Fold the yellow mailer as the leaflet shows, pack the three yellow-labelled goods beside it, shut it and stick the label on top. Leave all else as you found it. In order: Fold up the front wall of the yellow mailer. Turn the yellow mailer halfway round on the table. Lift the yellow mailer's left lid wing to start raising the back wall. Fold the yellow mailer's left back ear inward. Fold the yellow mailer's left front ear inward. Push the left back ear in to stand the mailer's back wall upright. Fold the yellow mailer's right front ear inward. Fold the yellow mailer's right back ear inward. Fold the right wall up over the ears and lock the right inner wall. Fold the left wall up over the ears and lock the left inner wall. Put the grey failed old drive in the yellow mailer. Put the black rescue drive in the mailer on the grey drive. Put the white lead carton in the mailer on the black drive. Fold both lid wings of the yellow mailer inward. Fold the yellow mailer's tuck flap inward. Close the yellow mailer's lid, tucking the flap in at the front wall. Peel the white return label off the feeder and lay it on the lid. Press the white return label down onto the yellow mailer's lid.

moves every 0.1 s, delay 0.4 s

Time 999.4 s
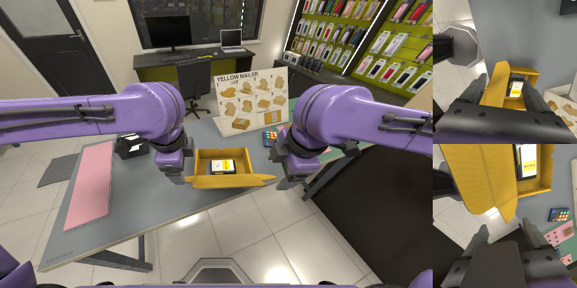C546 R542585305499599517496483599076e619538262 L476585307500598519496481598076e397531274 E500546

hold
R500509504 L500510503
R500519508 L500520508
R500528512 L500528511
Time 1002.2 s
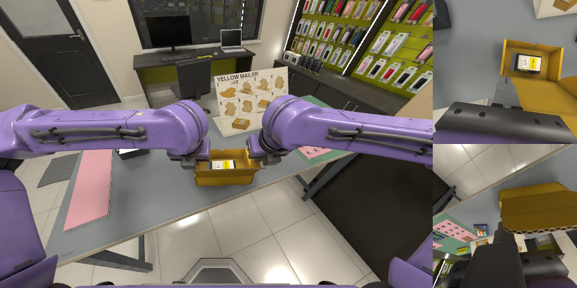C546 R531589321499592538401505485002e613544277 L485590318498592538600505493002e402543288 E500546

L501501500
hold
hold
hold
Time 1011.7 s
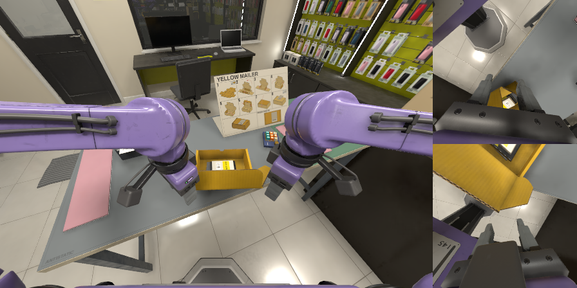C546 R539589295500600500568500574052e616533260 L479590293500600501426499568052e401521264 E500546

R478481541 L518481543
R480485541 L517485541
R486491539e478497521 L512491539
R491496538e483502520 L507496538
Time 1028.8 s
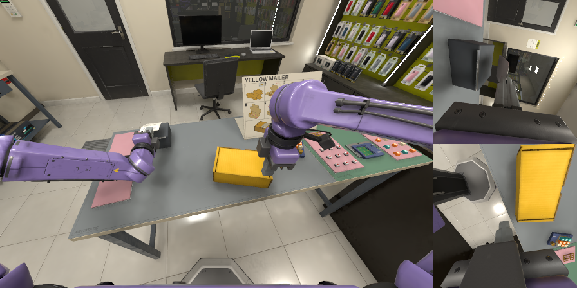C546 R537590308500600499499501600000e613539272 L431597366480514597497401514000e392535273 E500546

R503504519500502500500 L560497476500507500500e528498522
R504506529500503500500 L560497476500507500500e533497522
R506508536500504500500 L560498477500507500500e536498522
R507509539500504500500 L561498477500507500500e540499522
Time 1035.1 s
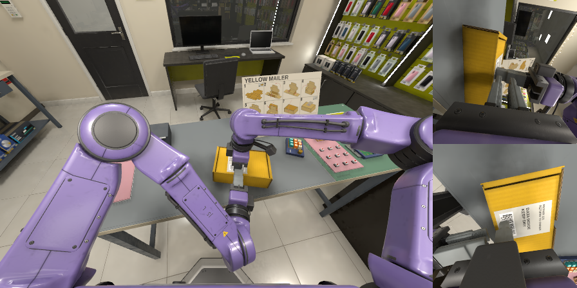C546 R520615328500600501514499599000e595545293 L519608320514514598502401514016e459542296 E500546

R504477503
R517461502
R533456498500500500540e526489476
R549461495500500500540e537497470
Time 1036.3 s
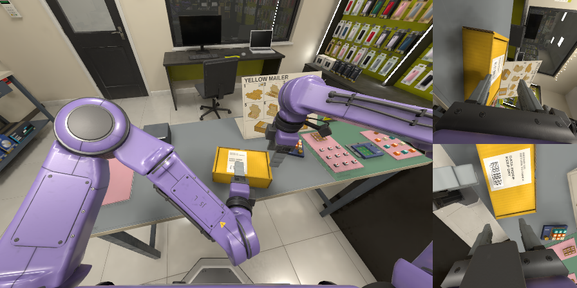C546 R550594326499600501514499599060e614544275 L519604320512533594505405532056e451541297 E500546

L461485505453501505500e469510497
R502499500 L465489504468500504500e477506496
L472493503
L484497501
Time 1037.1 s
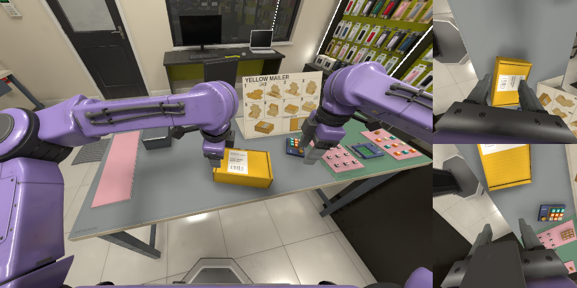C546 R570588324500600500514500599060e625550262 L501588323504597526514474596060e417546297 E500546

hold
hold
hold
hold
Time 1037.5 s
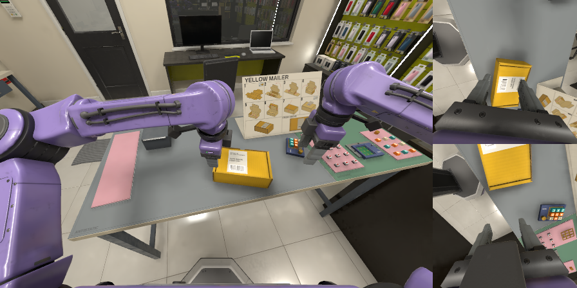C546 R570588324500600500514500599060e625550262 L500588323504597526513474596060e415546296 E500546

hold
hold
hold
hold
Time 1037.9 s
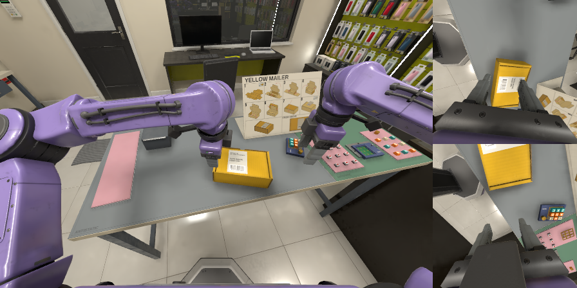C546 R570588324500600500514500599060e625550262 L500588323504597526513474596060e415546296 E500546

hold
hold
hold
hold
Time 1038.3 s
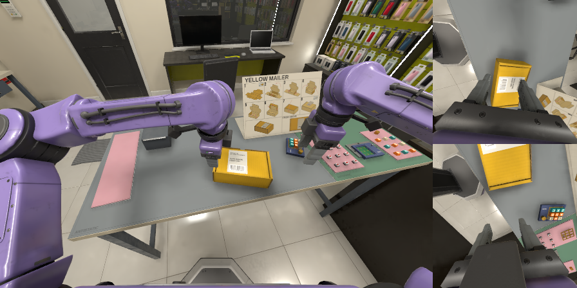C546 R570588324500600500514500599060e625550262 L500588323504597526513474596060e415546296 E500546

done
